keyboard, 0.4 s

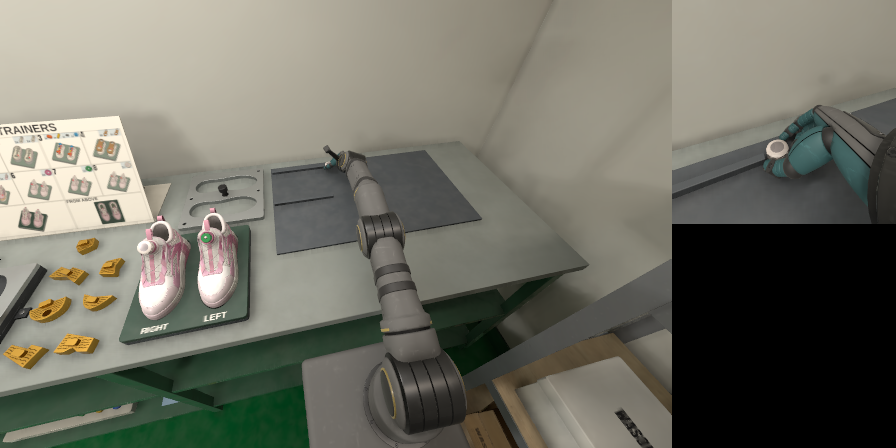R -24 548 799, -65 67 37, 49 0 87, 21, tips 13 16 105, 13 63 105, 5 36 62. Base. Head -12 48. Camera 1387, 0 74 67, 100 0 0

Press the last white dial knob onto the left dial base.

> x21 thumb 0 3 0 index 0 -6 0
